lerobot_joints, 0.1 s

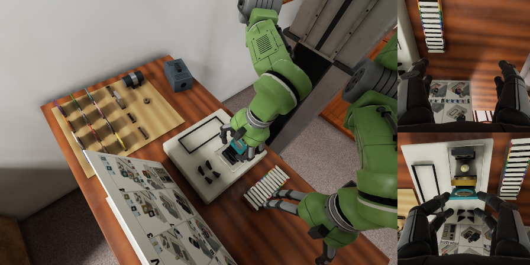R joints -49 -18 56 57 40 -126 3, 338 67 138, 0 -11 -99, 0 99 -11, 47, tips 18 -32 147, 18 32 147, -18 28 146, -18 -29 147. L joints 20 -17 29 97 53 -139 -56, 383 305 151, 0 0 -100, -1 100 0, 126, tips 18 74 147, 18 -74 147, -18 -74 147, -18 74 147. Torso joints 813. Base. Camera 628 192 623, -39 -38 -83, -78 63 8
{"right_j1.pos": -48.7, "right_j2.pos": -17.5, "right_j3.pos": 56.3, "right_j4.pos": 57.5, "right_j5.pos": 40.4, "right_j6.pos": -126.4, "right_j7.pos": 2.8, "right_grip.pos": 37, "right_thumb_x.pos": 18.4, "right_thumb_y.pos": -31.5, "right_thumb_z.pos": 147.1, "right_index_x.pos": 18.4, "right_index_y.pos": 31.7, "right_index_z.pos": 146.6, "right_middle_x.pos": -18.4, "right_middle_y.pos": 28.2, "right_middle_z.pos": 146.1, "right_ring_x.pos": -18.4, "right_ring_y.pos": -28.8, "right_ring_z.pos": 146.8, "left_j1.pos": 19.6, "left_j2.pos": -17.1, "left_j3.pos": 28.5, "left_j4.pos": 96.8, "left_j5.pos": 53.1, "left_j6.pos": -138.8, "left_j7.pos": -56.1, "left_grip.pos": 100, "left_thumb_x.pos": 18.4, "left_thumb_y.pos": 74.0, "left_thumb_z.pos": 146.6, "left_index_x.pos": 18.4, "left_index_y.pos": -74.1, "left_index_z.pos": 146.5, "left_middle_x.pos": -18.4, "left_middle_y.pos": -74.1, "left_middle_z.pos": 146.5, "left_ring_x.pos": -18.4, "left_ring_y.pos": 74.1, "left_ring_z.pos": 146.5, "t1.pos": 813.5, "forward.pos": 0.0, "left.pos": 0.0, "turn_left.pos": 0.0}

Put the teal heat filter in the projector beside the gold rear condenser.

{"right_j1.pos": -48.6, "right_j2.pos": -17.3, "right_j3.pos": 54.9, "right_j4.pos": 57.7, "right_j5.pos": 39.2, "right_j6.pos": -124.3, "right_j7.pos": 1.5, "right_grip.pos": 25, "right_thumb_x.pos": 18.4, "right_thumb_y.pos": -29.1, "right_thumb_z.pos": 146.6, "right_index_x.pos": 18.4, "right_index_y.pos": 28.2, "right_index_z.pos": 146.0, "right_middle_x.pos": -18.4, "right_middle_y.pos": 27.9, "right_middle_z.pos": 146.1, "right_ring_x.pos": -18.4, "right_ring_y.pos": -28.4, "right_ring_z.pos": 146.4, "left_j1.pos": 19.6, "left_j2.pos": -17.2, "left_j3.pos": 28.6, "left_j4.pos": 96.9, "left_j5.pos": 53.1, "left_j6.pos": -138.8, "left_j7.pos": -56.1, "left_grip.pos": 100, "left_thumb_x.pos": 18.4, "left_thumb_y.pos": 74.0, "left_thumb_z.pos": 146.6, "left_index_x.pos": 18.4, "left_index_y.pos": -74.1, "left_index_z.pos": 146.5, "left_middle_x.pos": -18.4, "left_middle_y.pos": -74.1, "left_middle_z.pos": 146.5, "left_ring_x.pos": -18.4, "left_ring_y.pos": 74.1, "left_ring_z.pos": 146.5, "t1.pos": 813.5, "forward.pos": -0.1, "left.pos": 0.0, "turn_left.pos": 0.0}
